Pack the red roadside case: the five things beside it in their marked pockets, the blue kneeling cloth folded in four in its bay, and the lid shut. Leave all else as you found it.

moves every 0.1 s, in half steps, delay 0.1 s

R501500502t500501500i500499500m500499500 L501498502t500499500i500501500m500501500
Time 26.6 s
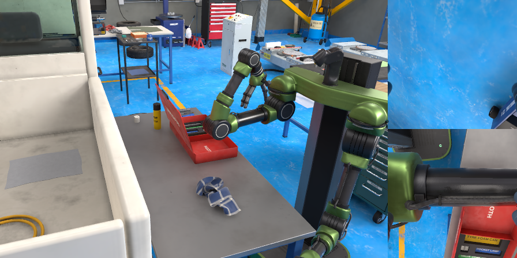C526 R572647620500600500418500443126t500425646i512574647m488574647e525668593 L596796440473588461575545548126t500575645i512426647m488426647e651749521

R497498510504498502500t500509500i500491500m500491500 L513496493498496501500t500491500i500509500m500509500
R492498520508494504500t500512500i500488500m500488500 L533492484495490503500t500488500i500512500m500512500
R481494536516486508500t500511500i500489500m500489500 L556488472491480504500t500489500i500511500m500511500
R472492550521480512500t500504500i500501500m500501500 L576484463487472507500t500496500i500499500m500499500
R463490558526476516500t500508501i500494501m500494501 L592480456483468507500t500491501i500506501m500506501
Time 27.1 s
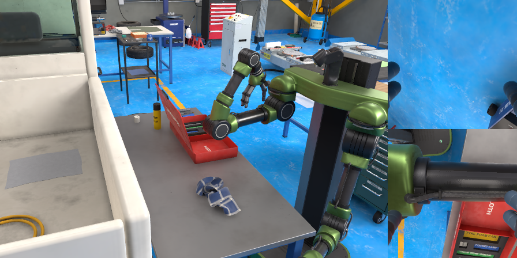C526 R571647623498600503420500440109t500436646i512562647m488562647e525668593 L600795438473587458572547550110t500564646i512437647m488437647e652749522

R455486561527476517500t500503500i500497500m500497500 L602478454483466507500t500497500i500504500m500504500
R451484559528474519500t500503499i500497499m500497499 L609476459481464508500t500497499i500504499m500504499
R447480557530474521500t500500499i500498499m500498499 L611474463481462508500t500500499i500502499m500502499
R447476553528474522500t500509501i500495501m500495501 L610474468481462508500t500490501i500506501m500506501
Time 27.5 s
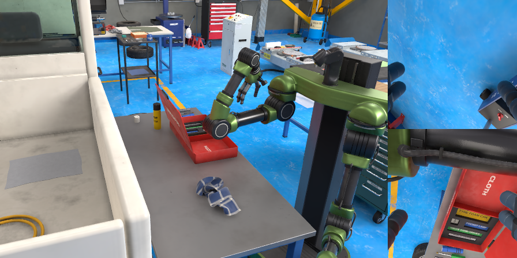C526 R564645632488598516428503430101t500441646i512559647m488559647e525668593 L615792430479581446560554558101t500559646i512441647m488441647e658751525

R446474548528474522500t500520500i500485501m500485501 L608472472482464506500t500501500i500501500m500501500
R450476540524476520500t500499500i500500499m500500499 L594476477485470503500t500501500
R460480531519482516500i500503499m500503499 L577478484488476504500t500505499
R474486519513488511500i500508499m500508499 L552486490492482503500
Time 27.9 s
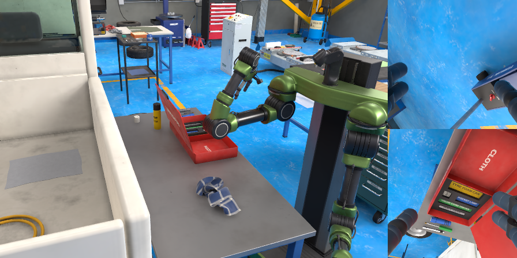C526 R555641640474593528438507421080t500453646i512550648m488550648e525668593 L633788425487575435546563563097t500557646i512443647m488443647e663752529

L529490496
hold
hold
hold
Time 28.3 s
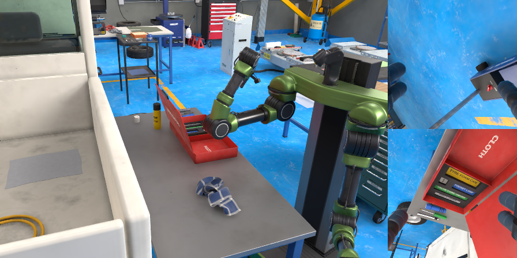C526 R551640643469590531442508419099t500442646i512558647m488558647e525668593 L639786424491573432540565564100t500559645i512442647m488442647e665753530

hold
hold
R502500503
R503500505
L501498502
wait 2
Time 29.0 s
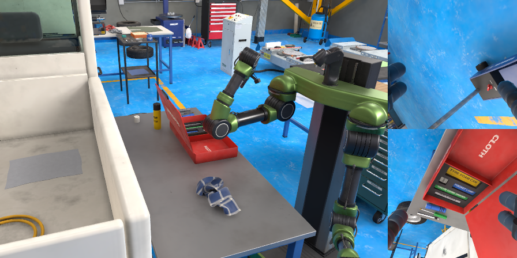C526 R551640643469590532442508419100t500441646i512558647m488558647e525668593 L639786424492573432540565564100t500559645i512442647m488442647e665753530

hold
R501498502 L501496502
R501490502e500494500 L501490502e500492500
R501482502e500484500 L501480502e500482500
R502470503e500472500 L501470502e500470500
R502460503e500462500 L501460502e500458500
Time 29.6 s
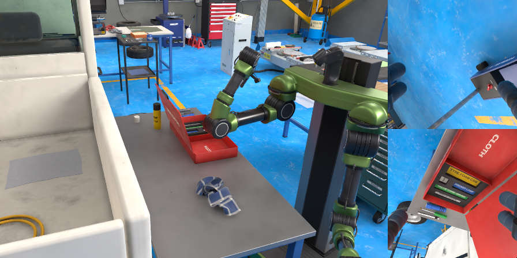C526 R551639643469590532442508419100t500441646i512558647m488558647e525666593 L639785424492573432540565564100t500559645i512442647m488442647e665752530

R502450503e500452500 L500448500e500450500
R501440502e502442499 L500438500e499444498
R501430502e500432497 L500430500e498442497
R501434502e500436497 L501432502e499442498
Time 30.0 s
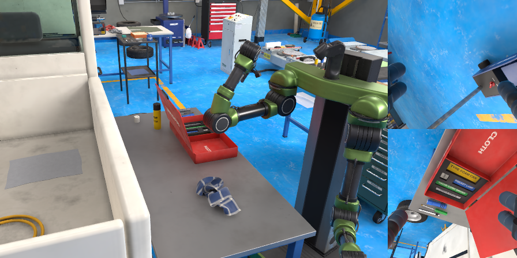C526 R551631643469590531442508419100t500441646i512558647m488558647e525659593 L639777424492573432540565564100t500559645i512442647m488442647e665745530

R501436502e500438500 L501434502e499442498
R501442502e500444500 L501440502e500442500
R501442502e500444500 L500440500e500442500
R502442503e502444499 L500440500e500442500
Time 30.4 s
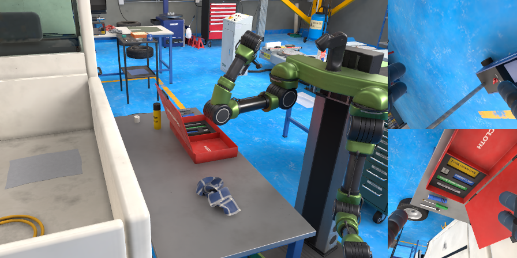C526 R551622643469590531442508419100t500441646i512558647m488558647e525648593 L639768424492573432540565564100t500559645i512442647m488442647e665735530

R502444503e502446499 L501442502e500442500
R502442503e502444499 L503442500e500442500
R501440502e502444499 L503440500e500442500
R501442502e502444499 L501442502e500442500
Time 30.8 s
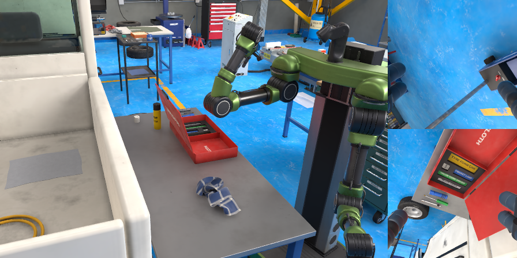C526 R551611643469590531442508419100t500441646i512558647m488558647e525639593 L639758424492573432540565564100t500559645i512442647m488442647e665726530

R501442502e502444499 L501440502e500442500
R501444502e502446499 L501442502e500442500
R502442503e500444500 L500440500e500442500
R502440503e500442500 L500440500e499442498
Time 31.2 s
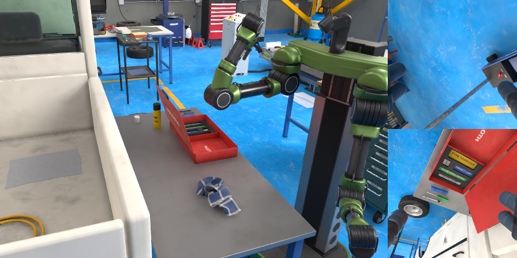C526 R551603643469590531442508419100t500441646i512558647m488558647e525630593 L639749424492573432540565564100t500559645i512442647m488442647e665717530

R502442503e500444500 L500442500e500442500
R501442502e502446499 L501442502e500442500
R501444502e502446499 L501442502e500442500
R501442502e502446499 L501442502e500442500
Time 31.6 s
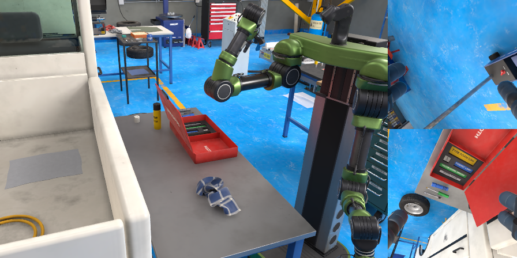C526 R551593643469590531442508419100t500441646i512558647m488558647e525621593 L639739424492573432540565564100t500559645i512442647m488442647e665708530

R502440503e502444499 L501440502e500442500
R502440503e502442499 L501440502e500442500
R502442503e502444499 L501440502e500442500
R501442502e502444499 L501440502e500442500
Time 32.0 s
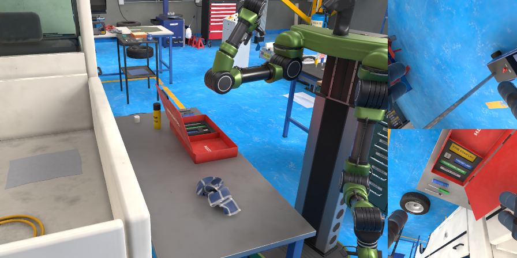C526 R551583643469590532442508419100t500441646i512558647m488558647e525611593 L639730424492573432540565564100t500559645i512442647m488442647e665698530

R501444502e502446499 L501442502e500442500
R501442502e502446499 L501442502e500442500
R502446503e502448499 L501446502e500442500
R502452503e502456499 L501452502e501442502
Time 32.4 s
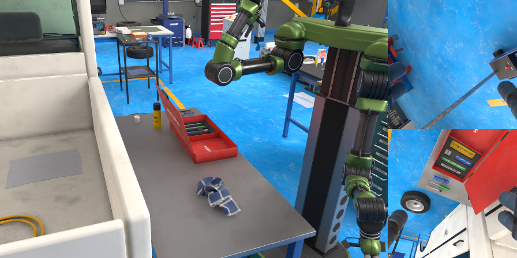C526 R551574643469590531442508419100t500441646i512558647m488558647e525602593 L639721424492573432540565564100t500559645i512442647m488442647e665689530

R502462503e502466499 L501460502e501452502
R502474503 L501472502e500466500
R501484502 Le500482500
R501492502
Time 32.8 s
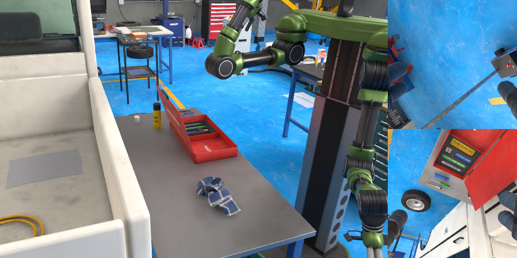C526 R551568643469590532442508419100t500441646i512558647m488558647e525596593 L639714424492573432540565564100t500559645i512442647m488442647e665681530

hold
hold
R483508500507494503500t500502500i500497500m500497500 L490488514496496505500t500496500i500503500m500503500
R463518497516488506500t500511500i500489500m500489500 L477478526495494511500t500488500i500511500m500511500
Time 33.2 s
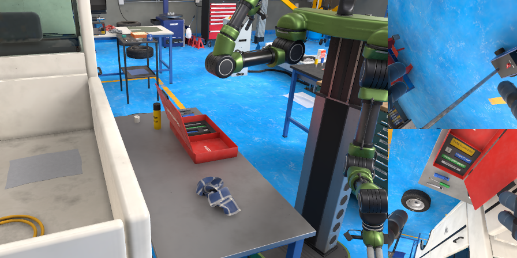C526 R551567643469590532442508419099t500441646i512558647m488558647e525595593 L639713424492573432540565564100t500559645i512442647m488442647e665680530

R437530494526482509500i500488500m500488500 L466472542493490515500t500488500i500512500m500512500
R420538491534478510500t500511500i500488500m500488500 L459468546496490518500t500488500i500512500m500512500
R409542489538474512500t500511500i500488500m500488500 L455468554497488520500t500488500i500512500m500512500
R405544487539472514500t500506500i500495500m500495500 L451468559496486522500t500488500i500512500m500512500
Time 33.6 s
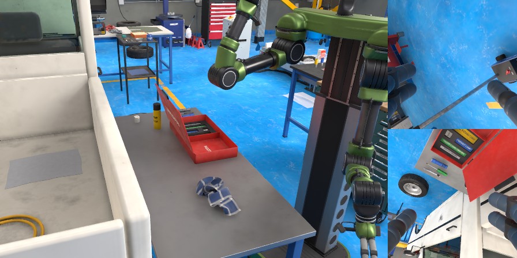C526 R541572642462583541450518416076t500453646i512546647m488546647e528606590 L634709430490570429531570564075t500546645i512454647m488454647e666681534

R406544486539472516500t500507500i500494500m500494500 L449468563497486524500t500488500i500512500m500512500
R408544485539470516500t500502500 L449470566500486524500t500489500i500512500m500512500
R409544486539470516500t500505499i500496499m500496499 L450470568502486523500t500496500i500503500m500503500
R409544486537470518500t500516497i500487498m500487498 L448472569503486525500t500487497i500510498m500510498
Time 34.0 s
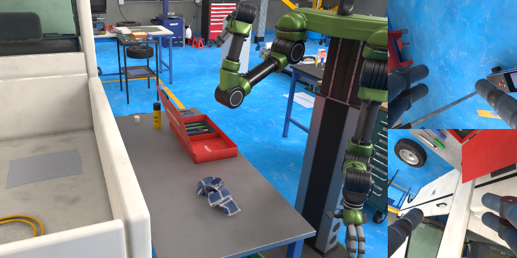C526 R527578640450571550459532414063t500460646i512540647m488540647e537628590 L627705438487568428519573565050t500534646i512466647m488466647e667681541

R410544488537470518500t500504500i500497500m500497500 L450474570505486524500t500498500i500502500m500502500
R410544488537470518500t500499501i500500501m500500501 L450476570507486524500t500489497i500509498m500509498
R413544491537470518500t500493501 L451476569509486523500t500503502i500500501m500500501
R414542493537468518500 L451476569511486522500t500503501
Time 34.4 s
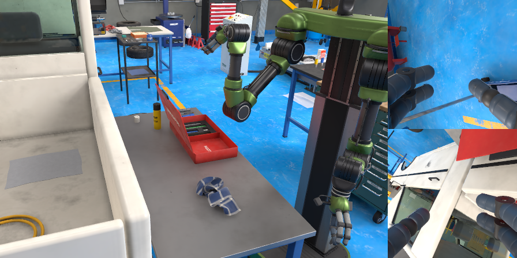C526 R512584638436555554470547417050t500466645i512534646m488534646e547647597 L618701449484567428504573568037t500526644i512472646m488472646e669682545

R416542496536468519500 L451474569511486522500
R417540498536468519500 L450474570512486521500
R420540501536468519500 L450474570512486521500
R422538504536468519500 L451472569515486521500
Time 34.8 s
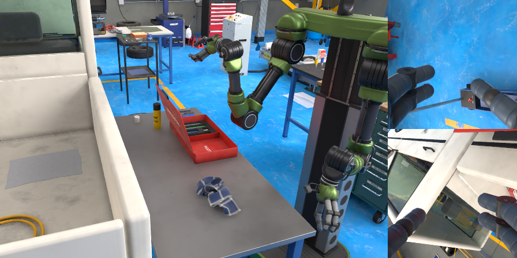C526 R496591637421535551479562425057t500462645i512536647m488536647e559662608 L609696462482570431488568572039t500529645i512473647m488473647e671682548

R424536507536466519500 L453472568515486521500
R427532511536466519500 L452470567517486520500
R430530513534466517500 L452468567516486518500
R434526515536468516500 L452466567517486517500
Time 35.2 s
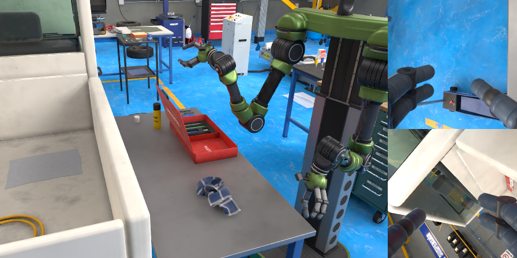C526 R483597637410517541485574435057t500462645i512536647m488536647e570672620 L601692473480573435474560576040t500529645i512473647m488473647e672682548

R440524516536468516500 L453462565517486517500
R444520518536468516500 L453460565518488519500
R448520517535466514500 L455460564517488517500
R454518518537466513500 L455460564517488517500
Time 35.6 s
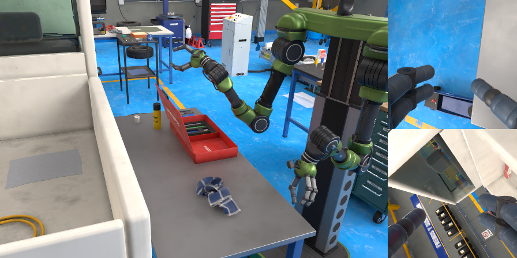C526 R472600639404503527488585448057t500462645i512536647m488536647e579677630 L593686483477577440463550578040t500529645i512473647m488473647e670682547

R458518517537464510500 L454458563519488516500
R463516517537464510500 L455454561519488516500
R468516518537464508500 L455454561519488516500
R474516516536464506500 L458452562518488514500
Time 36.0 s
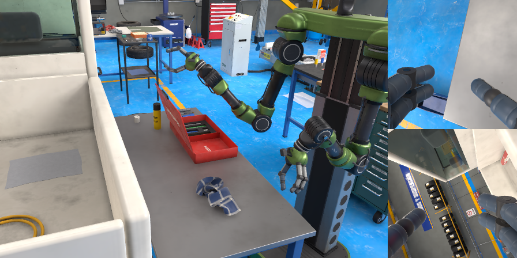C526 R465603642400493507491593465057t500462645i512536647m488536647e584679636 L585680494474581446454538580040t500529645i512473647m488473647e666682545

R479516515537464503500 L458452562518488514500
R484516516536464502500 L460450561518488514500
R492514516534464500500 L460450561519488513500
R496516515533462498500 L461450560519488513500
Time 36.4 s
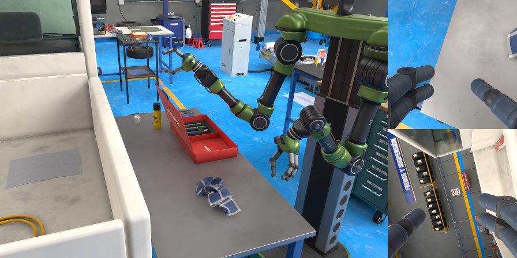C526 R461605643401492489494598481057t500462645i512536647m488536647e584679640 L579673502472583452446528580040t500529645i512473647m488473647e661681543

R505518514534462496500 L461450560519488513500
R510520515534462493500 L461450560519488513500
R519520513534462493500 L461450560521488512500
R528522512535462490500 L464450560521488512500
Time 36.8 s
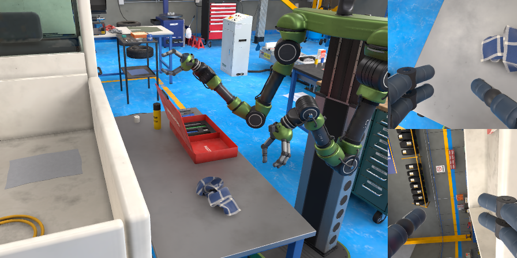C526 R461609645406499465499600501057t500462645i512536647m488536647e581678645 L571664513469586459439514578040t500529645i512473647m488473647e653680541

R536524509535464490500 L466454556520490510500
R541526505533466488500 L470458551517490510500
R538524502527470490500 L474464543516492508500
R534520500521476492500 L480470537512494506500
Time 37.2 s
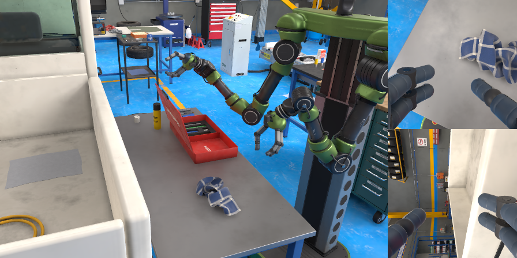C526 R466614646415512449502598520057t500462645i512536647m488536647e577676651 L565657523466588466433503575040t500529645i512473647m488473647e645678541

R524512500514486495500 L486480525508496504500
hold
hold
L503498500
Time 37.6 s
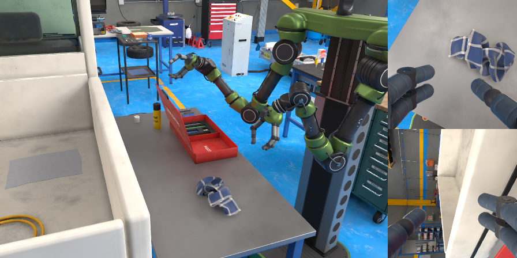C526 R469616647420519443503596527057t500462645i512536647m488536647e576675653 L562654527465589469432498573040t500529645i512473647m488473647e641677541

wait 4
R503496498 L506498498
R505496497
hold
hold
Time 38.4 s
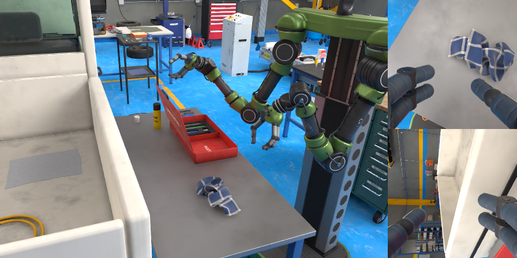C526 R469616646420519443503596527057t500462645i512536647m488536647e576675653 L563654527465589470432498573040t500529645i512473647m488473647e641677541

hold
hold
B500499500
B499494499
B498488498
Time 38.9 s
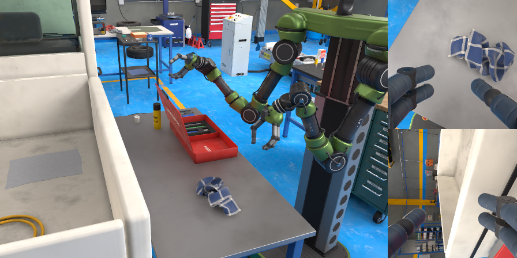C526 R470616646420519443503596527057t500462645i512536647m488536647e576675653 L563654527465589470432498573040t500529645i512473647m488473647e641677541

B497480496
L499498506500500500500 B497474495
L499500506 B496467494
B495462493
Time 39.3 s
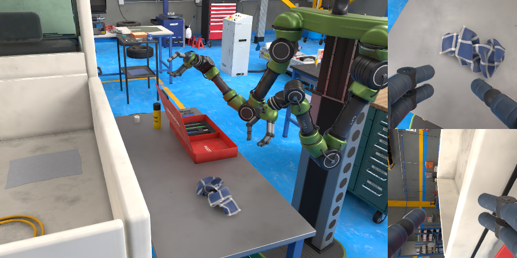C526 R466616656419519444503596527057t500462645i512536647m488536647e573675660 L558654535464589470433498574040t500529645i512473647m488473647e637677548

B494456492
B493451491
B493446490
B492442489
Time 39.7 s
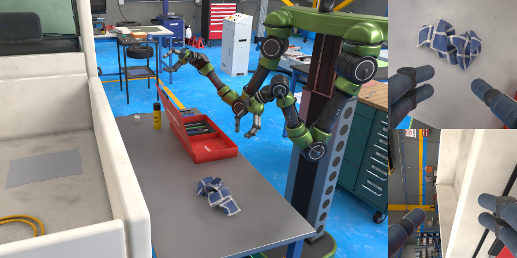C526 R459616677418519446504596527057t500462645i512536647m488536647e567675678 L548654554464589471434498575040t500529645i512473647m488473647e628677564

B492438489
B491435489
L503498500 B491433488
B491432487
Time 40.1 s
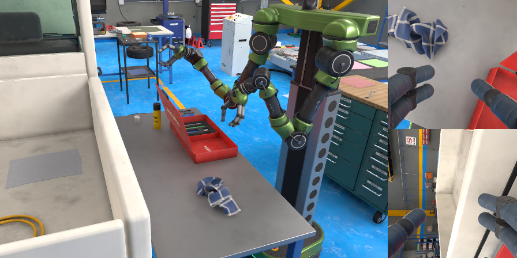C526 R449616707416519449505596527057t500462645i512536647m488536647e557675703 L534654581463589472437498577040t500529645i512473647m488473647e615677587

B491430487
B490430487
B490430487
B491432487
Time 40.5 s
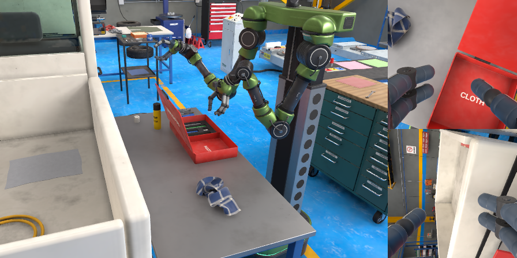C526 R440616740414519452506596527057t500462645i512536647m488536647e548675732 L520654612462589474440498580040t500529645i512473647m488473647e601677614

B491433488
B491436488
B491438489
B492442490
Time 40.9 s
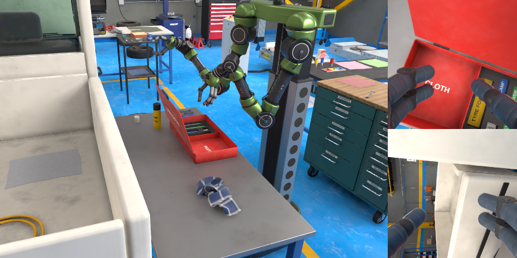C526 R432616772413519455507596527057t500462645i512536647m488536647e540675761 L508654641461589475442498582040t500529645i512473647m488473647e589677641

B493446490
B494452491
B494457492
B495462493
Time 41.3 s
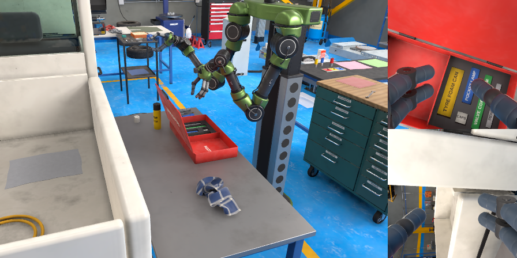C526 R428616795412519457508596526057t500462645i512536647m488536647e534675784 L500654662460589476444498583040t500529645i512473647m488473647e580677663

B496468494
B497474495
B497481497
B498487498
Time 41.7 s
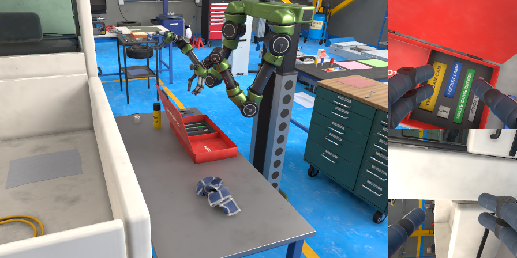C526 R425616812411519459508596526057t500462645i512536647m488536647e531675798 L494654678460589477446498584040t500529645i512473647m488473647e575677676

hold
hold
hold
R520516493510498497500 L499512523504504495500 B500500500
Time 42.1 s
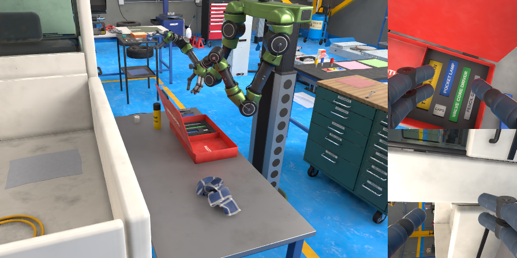C526 R424616815411519459508596526057t500462645i512536647m488536647e530675802 L494654680460589477446498584040t500529645i512473647m488473647e574677680

R537540493520494493500 L492524555509506491500
R558564488533492488500 L486542586511508485500
R572578483538490485500 L483552603513508483500
R578584479544488483500 L480562610512508482500
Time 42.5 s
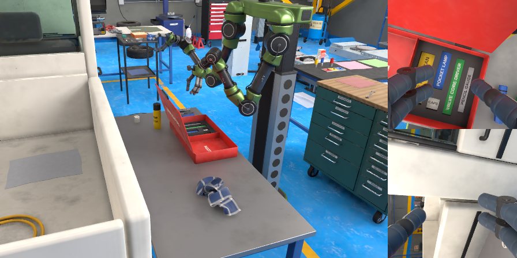C526 R430623813413527459511592537057t500462645i512536647m488536647e533676801 L492659689464592481449497586040t500529645i512473647m488473647e573677681

R580588475546488482500 L481566614512508482500
R581588476546486482500 L481566614513508481500
R581590476546486482500 L483564618513510481500
R583588478546486482500 L482562619515512480500
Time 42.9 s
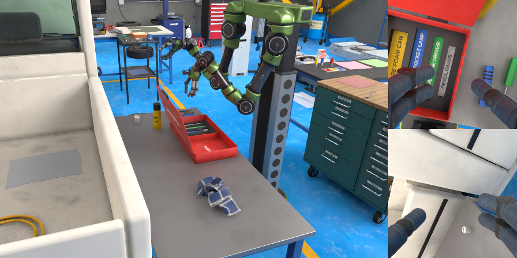C526 R441635810418542463516581557057t500462645i512536647m488536647e541679796 L489668705473595488451497587040t500529645i512473647m488473647e573676686

R583588478546486482500 L483560620518512480500
R581586476546486482500 L481558622519512479500
R581586476546486482500 L481554622521512478500
R583586478545486480500 L480556620519510479500
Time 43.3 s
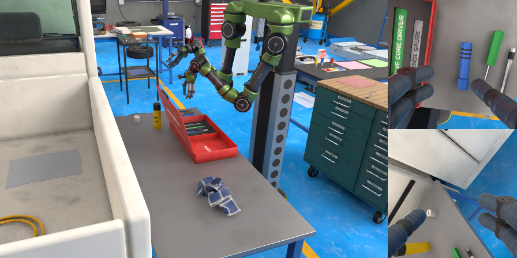C526 R455652806426560471517559579057t500462645i512536647m488536647e549681790 L486679727485599498457495590040t500529645i512473647m488473647e570675691

R581586479545486480500 L482560619516508481500
R573576482539488482500 L485568616511506485500
R560560484532490487500 L489574611505504487500
R542536490520492490500 L495582607499502491500
